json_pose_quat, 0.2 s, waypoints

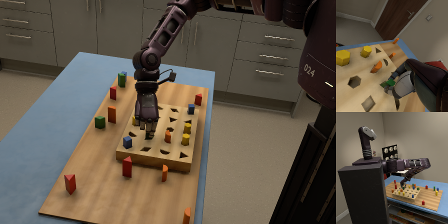R 412 -238 65, 0 -3 -100, 22 98 -3, 6, tips 13 25 104, 14 49 106, 5 38 53, -8 36 47, -18 35 43. Base. Camera 676 475 675, -33 -75 -58, -93 35 8
{"arm": {"position": [0.412, -0.238, 0.065], "rotation": [0.002, 0.110, 0.994, -0.017], "gripper": 0.006, "thumb": [0.013, 0.025, 0.104], "index": [0.014, 0.049, 0.106], "middle": [0.005, 0.038, 0.053], "ring": [-0.008, 0.036, 0.047], "little": [-0.018, 0.035, 0.043]}, "base": [0.000, 0.000, 0.000]}

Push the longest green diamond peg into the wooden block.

{"arm": {"position": [0.413, -0.238, 0.066], "gripper": 0.010, "thumb": [0.013, 0.021, 0.104], "index": [0.013, 0.052, 0.105], "ring": [-0.008, 0.035, 0.047], "little": [-0.018, 0.035, 0.042]}}
